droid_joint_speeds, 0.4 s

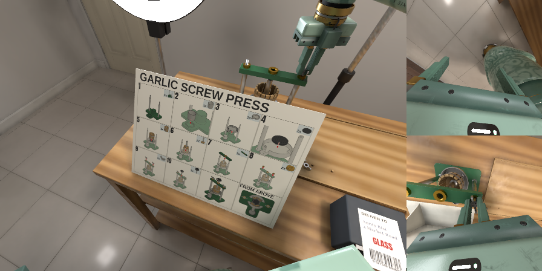R joints 114 57 -94 83 138 -122 81, 541 -390 1031, 0 0 -100, -23 -97 0, 14. L joints -35 32 7 125 56 -95 41, 192 362 656, 0 0 -100, 0 -100 0, 110. Torso joints 273. Base. Camera 167 -18 1302, 61 -14 -78, -23 -97 0

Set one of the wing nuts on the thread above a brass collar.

[0.00, 0.01, 0.00, 0.02, -0.02, 0.01, 0.00, 0.53, 0.00, 0.00, 0.00, 0.00, 0.00, 0.00, 0.00, 0.00, 0.000, 0.000, 0.000, 0.000]
